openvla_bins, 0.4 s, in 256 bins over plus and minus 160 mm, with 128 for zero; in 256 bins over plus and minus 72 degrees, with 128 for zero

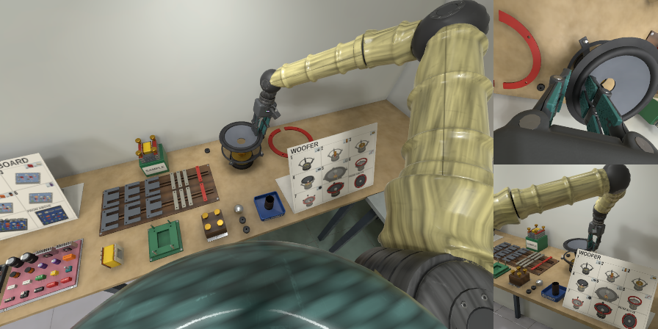R 56 -162 961, -16 65 74, -92 17 -34, 28. Base. Head -19 52. Camera 847, 0 -61 -79

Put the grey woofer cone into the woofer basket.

127 132 132 128 128 128 57 128 128 128 128 128
